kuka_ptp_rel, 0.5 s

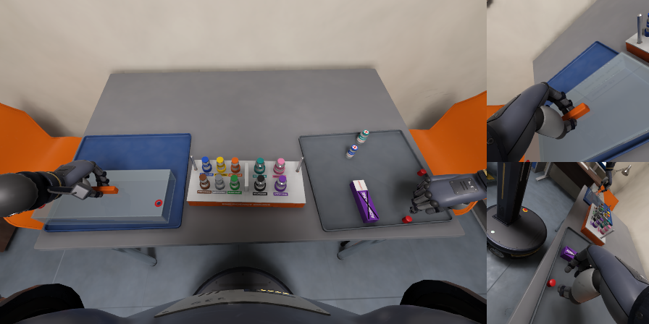R joints 86 93 -117 94 130 -64 -109, 321 -467 812, 0 0 -100, 3 100 0, 14, tips 15 26 125, 16 67 125, 6 43 74, -10 40 66, -22 39 59. L joints 25 95 -63 129 26 -37 71, 384 379 827, 0 0 -100, -100 1 0, 9, tips 15 -34 124, 24 -58 125, 7 -58 125, -10 -40 62, -21 -39 56. Torso joints 678. Base. Head -1 58. Camera 120 0 1375, 53 -1 -85, -1 -100 0

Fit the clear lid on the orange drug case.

R: PTP_REL {A1 0.02, A2 -0.03, A3 0.04, A4 0.09, A5 -0.09, A6 0.03, A7 0.17}
R: GRIP(14.0)
L: PTP_REL {A1 -0.17, A2 3.28, A3 12.56, A4 3.08, A5 30.65, A6 3.88, A7 -36.06}
L: GRIP(0.0)
L: SET_index({index_x -0.5, index_y 0.9, index_z 0.1})
L: SET_middle({middle_x -0.1, middle_y 1.1, middle_z 0.0})
L: SET_ring({ring_x 0.2, ring_y -0.7, ring_z -3.0})
L: SET_little({little_x -1.0, little_y -1.1, little_z -2.7})
